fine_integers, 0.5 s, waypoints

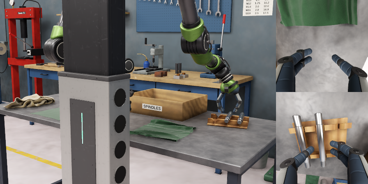R 625 -215 72, 0 0 -100, -27 96 0, 41, tips 0 -30 146, 12 29 146, -12 29 146. L 252 173 63, 22 0 -98, -98 0 -22, 52, tips 0 35 145, 12 -34 147, -12 -34 147. Base. Camera -1011 -862 458, 79 59 -17, 60 -80 0
62520,-21524,7194,4248,-31095,21,4149,0,-2975,14600,1152,2889,14625,-1151,2880,14632,25165,17300,6276,-21021,21038,-2364,5204,0,3485,14529,1152,-3435,14679,-1151,-3422,14668,0,0,0

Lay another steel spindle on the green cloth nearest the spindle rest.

62534,-21716,4122,4235,-31107,21,4142,0,-2938,14553,1152,2925,14632,-1152,2882,14654,25183,17308,6271,-21021,21038,-2365,5200,0,3513,14532,1152,-3455,14645,-1151,-3438,14689,14,-1,0
